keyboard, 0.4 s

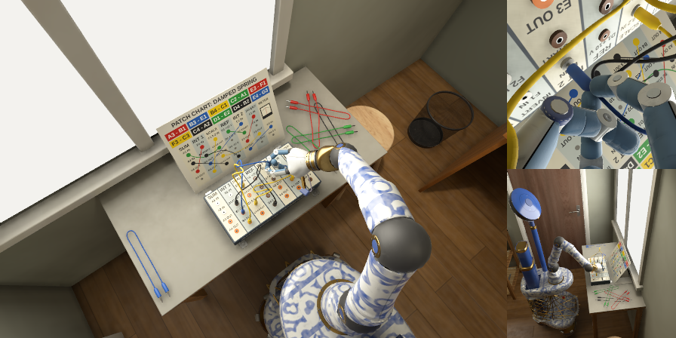R 59 905 369, -76 63 14, -62 -78 10, 13, tips 0 28 102, 6 4 143, -7 4 142. Base. Camera 995, 1 93 37, 100 -1 0

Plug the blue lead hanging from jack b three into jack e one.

> f10 z11
